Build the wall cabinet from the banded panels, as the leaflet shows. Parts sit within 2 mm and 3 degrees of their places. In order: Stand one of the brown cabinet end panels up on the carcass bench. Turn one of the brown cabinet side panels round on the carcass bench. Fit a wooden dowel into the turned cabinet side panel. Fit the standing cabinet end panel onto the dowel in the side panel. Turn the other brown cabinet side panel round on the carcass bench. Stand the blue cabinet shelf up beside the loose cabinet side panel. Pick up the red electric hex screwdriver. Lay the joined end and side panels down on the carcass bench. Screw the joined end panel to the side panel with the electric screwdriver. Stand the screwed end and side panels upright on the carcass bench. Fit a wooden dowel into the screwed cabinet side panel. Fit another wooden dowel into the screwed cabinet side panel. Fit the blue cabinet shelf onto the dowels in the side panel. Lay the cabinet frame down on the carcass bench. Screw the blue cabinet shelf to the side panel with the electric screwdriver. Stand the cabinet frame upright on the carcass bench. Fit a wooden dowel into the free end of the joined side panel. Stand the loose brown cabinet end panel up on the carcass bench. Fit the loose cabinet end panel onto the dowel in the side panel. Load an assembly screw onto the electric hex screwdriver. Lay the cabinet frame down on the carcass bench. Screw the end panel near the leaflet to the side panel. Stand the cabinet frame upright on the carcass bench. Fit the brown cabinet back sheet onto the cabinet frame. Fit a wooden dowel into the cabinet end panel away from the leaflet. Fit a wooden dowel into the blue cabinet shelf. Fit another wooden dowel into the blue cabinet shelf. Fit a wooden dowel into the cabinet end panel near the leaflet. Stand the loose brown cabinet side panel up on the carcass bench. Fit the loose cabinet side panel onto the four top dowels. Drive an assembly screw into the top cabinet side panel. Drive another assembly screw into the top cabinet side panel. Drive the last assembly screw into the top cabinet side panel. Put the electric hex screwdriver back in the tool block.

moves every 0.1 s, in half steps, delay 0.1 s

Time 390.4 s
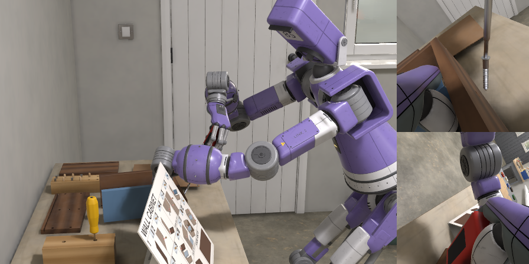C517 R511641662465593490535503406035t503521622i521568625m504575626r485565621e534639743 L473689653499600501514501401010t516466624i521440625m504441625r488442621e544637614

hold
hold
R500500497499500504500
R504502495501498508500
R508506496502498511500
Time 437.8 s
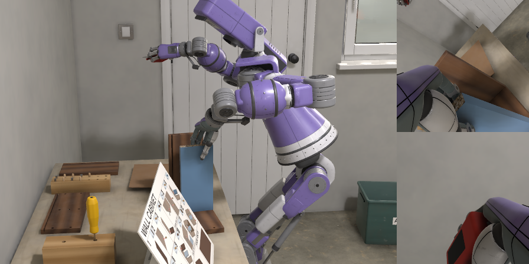C517 R452602856446534577416484448033t500522622i525565625m507574626r486566621e542625878 L501646659470595493523500403015t515469625i522439626m504439625r487439621e590593646

Lt500510500i500490500m500490500r500489500
Li500491499
hold
hold
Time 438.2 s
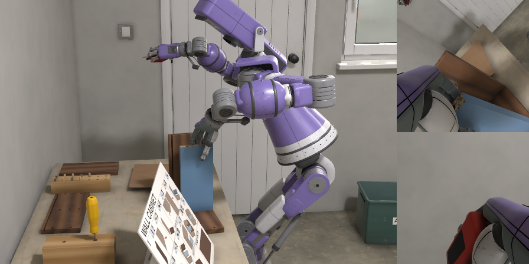C517 R452602856446534577416484448033t500522622i525565625m507574626r486566621e542625878 L501646659470595493523500403033t515477625i522430626m504429625r487429621e590593646

hold
hold
hold
L500482500
L500464500
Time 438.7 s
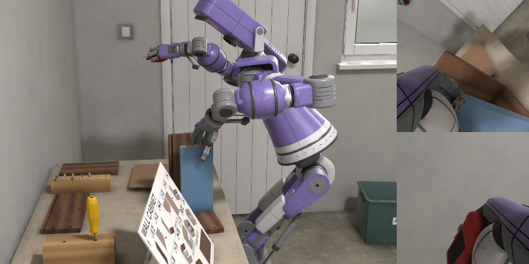C517 R452602856446534577416484448033t500522622i525565625m507574626r486566621e542625878 L501646659470595493523500403036t515479625i522428625m504428625r487427621e590593646

L503448499
L501440498
L500450500
L500466500
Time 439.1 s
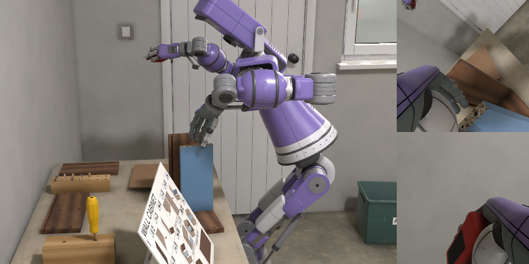C517 R452602856446534577416484448033t500522622i525565625m507574626r486566621e542625878 L501634659470595493523500403036t515479625i522428625m504428625r487427621e590591647

L500482500
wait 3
Li500498501m500499500
Rt514549477m499480492 Lt500508501i500490502m500494501r500505498
Lt500519501i501479502m501483502r501521487
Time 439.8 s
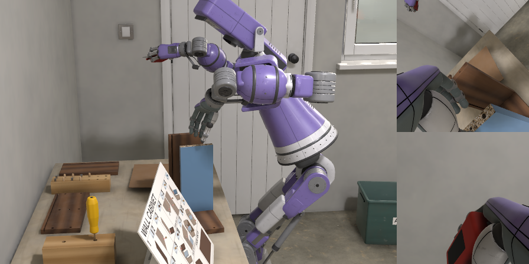C517 R452602856446534577416484448033t500522622i525565625m507574626r486566621e542625878 L501631659470595493523500403037t515479625i522427625m504428625r487427621e590590647

Lt500528499i502476500m502474501r502532466
Lt500525497i502479497m502474499r502524457
Li501488497m501483498r502510465
Lr501501480
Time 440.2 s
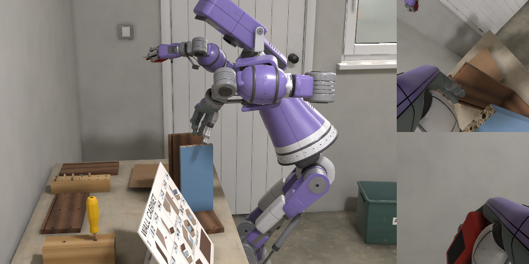C517 R452602856446534577416484448033t500521622i525565625m507574626r486566621e542625878 L501631659470595493523500403090t515506625i523400626m506402627r489459587e590590647

hold
Li500498499r500500495
Lr500500498
hold
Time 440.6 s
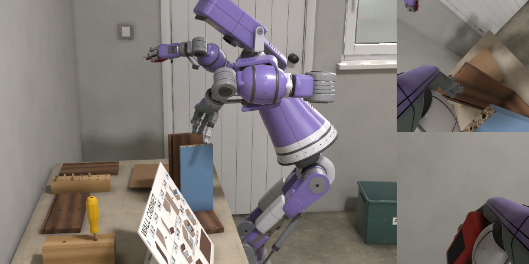C517 R452602856446534577416484448033t500521622i525565625m507574626r486566621e542625878 L501631659470595493523500403096t515512623i524396625m506394625r490460567e590590647

hold
hold
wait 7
L477498498505496498500t500491502i500502500m500504500
L452496496510490497500t500485502i500507500m500510500
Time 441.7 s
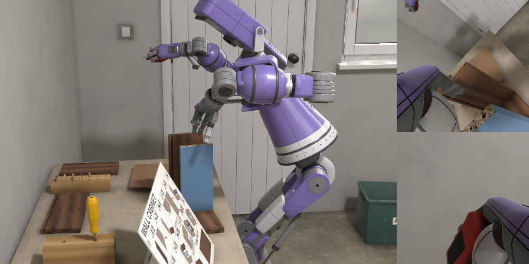C517 R452602856446534577416484448033t500521622i525565625m507574626r486566621e542625878 L501631659470595493523500403096t515512623i523398626m506394625r490460566e590590647

L425494495515486495500t500485501i500508499m500512500
L406492494517484494500t500489500m500512500
L391492492518480492500t500491499i501507499m500512500
L392492491520478493500t500488500i501511500m500512500
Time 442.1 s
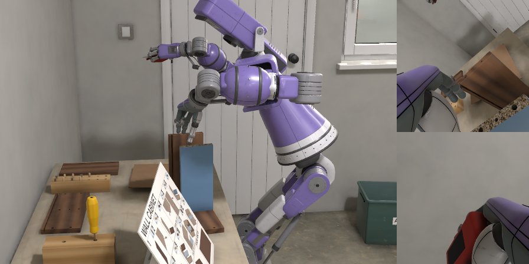C517 R452602856446534577416484448033t500521622i525565625m507574626r486566621e542625878 L486630658474597500532509406073t515496625i523408625m506407625r490460566e575589639

L394492491519480495500t500488500i500513500m500512500
L391490492519480495500t500489500i500512500m500512500
L391490492519480495500t500491500i500512500m500512500
L390492492519478495500t500491500i500512500m500512500
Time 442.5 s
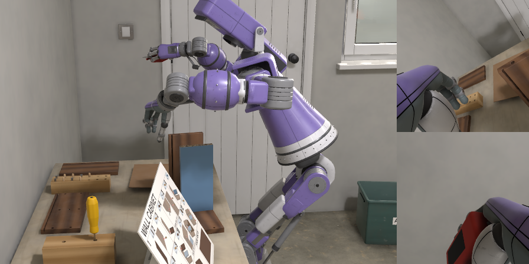C517 R452602856446534577416484448033t500521622i525565625m507574626r486566621e542625878 L462628657479597512547520414045t515482625i524422625m506422625r490460566e553591634

L390492492519478495500t500491500i500512500m500512500
L390492490520478493500t500491500i500505500m500505500
L390492490520478493500t500496500i500505500m500504500
L390492492519478495500t500500499i500501500
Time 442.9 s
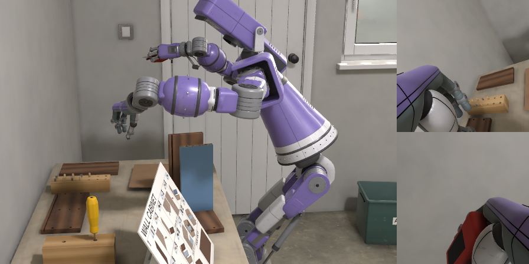C517 R452602856446534577416484448033t500521622i525565625m507574626r486566621e542625878 L438626655482595524561530427020t515471625i524436625m506436626r490460566e531598634

L393494495517476494500t501492497i499506498m500506498r500500499
L397498501517472494500t500498500i500501500m500501500r499500500
L416506512514468492500t500495499i500503499m500503499r500500499
L438512521507464492500t501488496i499506498m500506497r500500497e479500511
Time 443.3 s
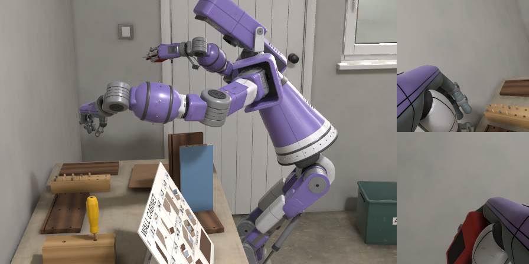C517 R452602856446534577416484448033t500521622i525565625m507574626r486566621e542625878 L415625655483592535575535444011t516466623i523440625m506440625r490460566e508604643

L461520530501462492500t500502501i500499501m500498501r500500501e511498494
L479526537498462493500r500500501e528500483
L490530543497462492500m500495502r500500502e531496482
L495530545497464492500
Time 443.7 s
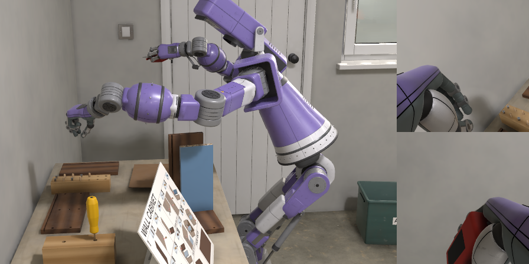C517 R452602856446534577416484448033t500521622i525565625m507574626r486566621e542625878 L405630662480592533590531468010t516465624i523440625m506440625r490460566e507604643

L497528546498464493500
L496530548499464491500
L495530545497464490500
L495532545497464490500
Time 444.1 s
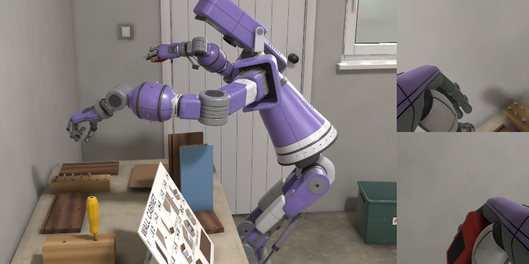C517 R452602856446534577416484448033t500521622i525565625m507574626r486566621e542625878 L404637672478594525597524493015t515468624i524439626m506438625r490460566e510604642

L493530547497462490500
L493530545497462490500
L493530545497464492500
L495532547497462492500
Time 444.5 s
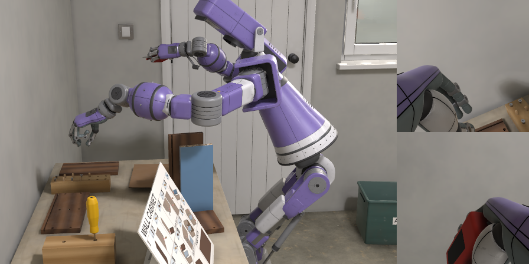C517 R452602856446534577416484448033t500521622i525565625m507574626r486566621e542625878 L402643682480596517597517519015t515468624i524439626m506438625r490460566e504605645

L493530545497462490500
L493530545497464490500
L495530545497464490500
L495530545497464490500e448508557
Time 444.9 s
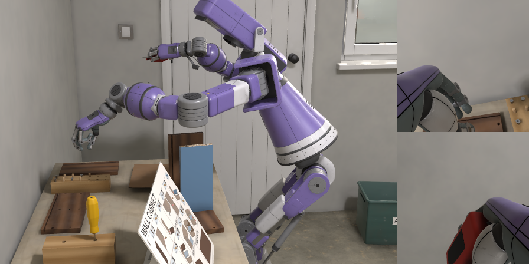C517 R452602856446534577416484448033t500521622i525565625m507574626r486566621e542625878 L401651692483598509588511546015t515468624i524439626m506438625r490460566e493609654

L493532545497464490500e448506563
L493532547497464490500
L493532545495466490500
L495532547495464490500
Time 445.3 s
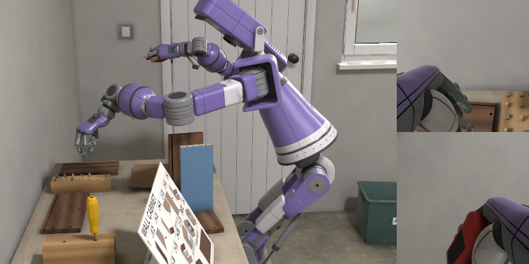C517 R452602856446534577416484448033t500521622i525565625m507574626r486566621e542625878 L400657701488599504573506568015t515468624i524439626m506438625r490460566e482611667

L495530547497464492500
L493532545497464492500
L495544541497468492500
L495556535498474493500
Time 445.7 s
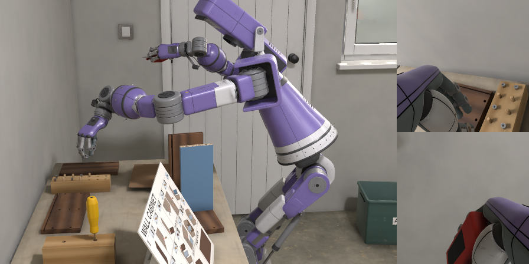C517 R452602856446534577416484448033t500521622i525565625m507574626r486566621e542625878 L399665712495600499552504585015t515468624i524439626m506438625r490460566e474614686

L497552520500484496500
L500542506
L500524500
hold
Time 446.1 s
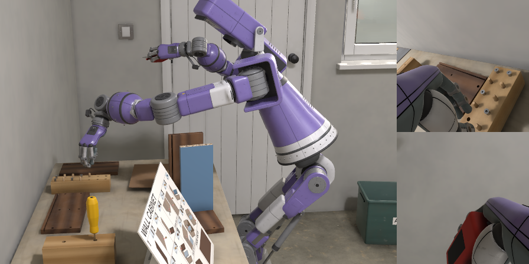C517 R452602856446534577416484448033t500521622i525565625m507574626r486566621e542625878 L398676716499600497540503591015t515468624i524439626m506438625r490460566e472619698

L500500500
hold
L501502498
L500512500
L497522501497502501500
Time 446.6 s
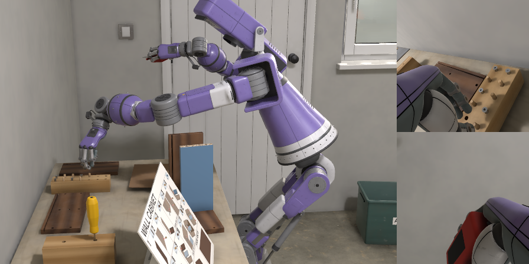C517 R452602856446534577416484448033t500521622i525565625m507574626r486566621e542625878 L398677716499600497541503591015t515468624i524439626m506438625r490460566e472620698

L497524501
L500522500
L501520498e499502502
L501518498
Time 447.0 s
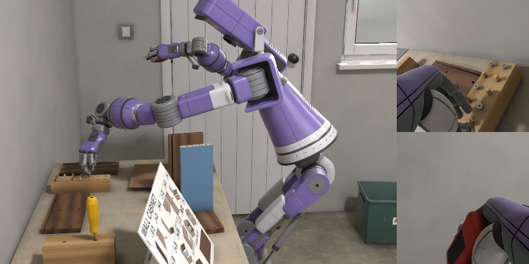C517 R452602856446534577416484448033t500521622i525565625m507574626r486566621e542625878 L398681716498600496542504591015t515468624i524439626m506438625r490460566e472622700

L500510500
hold
hold
hold
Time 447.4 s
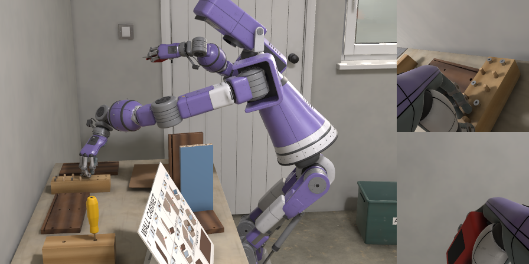C517 R452602856446534577416484448033t500521622i525565625m507574626r486566621e542625878 L398684716498600496542504591015t515468624i524439626m506438625r490460566e472623700

Lt500494500i500506500m500505500
hold
Lt500494500i500507499m500505500
Lt500495500i500507499m500505500
Lt500495500m500505500
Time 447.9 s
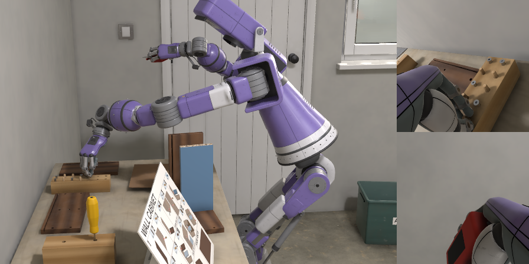C517 R452602856446534577416484448033t500521622i525565625m507574626r486566621e542625878 L398684716498600496542504591002t515462625i524446626m506443626r490460566e472623700

Lt499500500m500506500
Lt500495498i499501499m500502498r500500499
Lr500500497
Lt500493498i499502499m500502498
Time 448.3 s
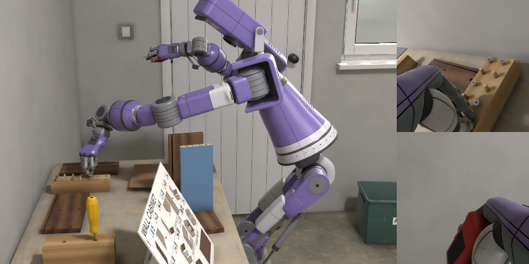C517 R452602856446534577416484448033t500521622i525565625m507574626r486566621e542625878 L398684716498600496542504591000t515461625i524448625m506446626r490460566e472623700

Lr500500497
hold
hold
L500492500r500499499
